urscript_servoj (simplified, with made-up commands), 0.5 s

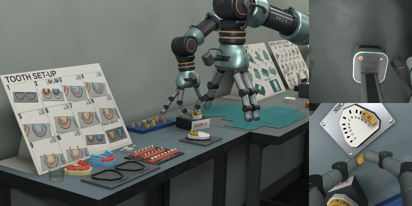R joints -35 49 103 53 -67 25, 230 -418 915, -8 14 -99, 95 -30 -11, 52, tips 0 -12 144, 12 12 144, -12 102 129. L joints 31 -12 73 -11 -105 94, 572 144 1061, 0 0 -100, 0 -100 0, 126, tips 0 75 145, 12 -74 147, -12 -74 147. Torso joints 945. Base. Camera 1363 995 1293, -56 -81 -19, -83 56 2
right: servoj([-0.6144, 0.8577, 1.8005, 0.9192, -1.1673, 0.4399])
right: rq_move(150)
right: set_thumb([0.000, -0.012, 0.144])
right: set_index([0.012, 0.012, 0.144])
right: set_middle([-0.012, 0.102, 0.129])
left: servoj([0.5492, -0.2106, 1.2774, -0.1861, -1.8325, 1.6339])
left: rq_move(0)
left: set_thumb([0.000, 0.075, 0.145])
left: set_index([0.012, -0.074, 0.147])
left: set_middle([-0.012, -0.074, 0.147])
set_torso([0.945])
set_base([0.000, 0.000, 0.0000])

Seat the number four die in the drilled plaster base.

right: servoj([-0.4235, 0.4683, 1.7537, 0.5281, -1.4432, -0.1574])
right: rq_move(158)
right: set_thumb([0.000, -0.010, 0.143])
right: set_index([0.012, 0.010, 0.144])
left: servoj([0.5490, -0.2132, 1.2778, -0.1890, -1.8328, 1.6344])
set_base([0.000, 0.000, 0.0004])
